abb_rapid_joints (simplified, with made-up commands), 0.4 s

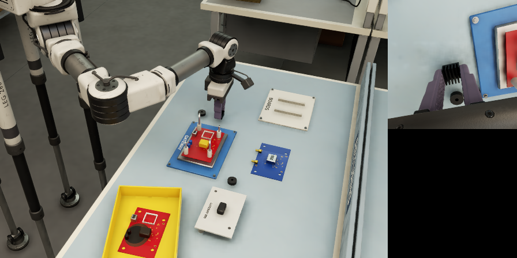R joints 27 89 -88 110 -90 92 67, 657 219 32, 0 0 -100, 28 -96 0, 23. Torso joints 627. Base. Camera 1214 -690 837, -45 63 -63, 81 59 1
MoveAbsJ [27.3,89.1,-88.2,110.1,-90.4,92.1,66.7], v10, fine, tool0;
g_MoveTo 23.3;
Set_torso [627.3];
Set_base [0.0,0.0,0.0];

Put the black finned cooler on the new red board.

MoveAbsJ [36.6,89.6,-85.7,112.1,-88.9,94.2,59.4], v200, fine, tool0;
g_MoveTo 18.2;
Set_torso [629.0];
Set_base [-0.1,-0.1,0.0];
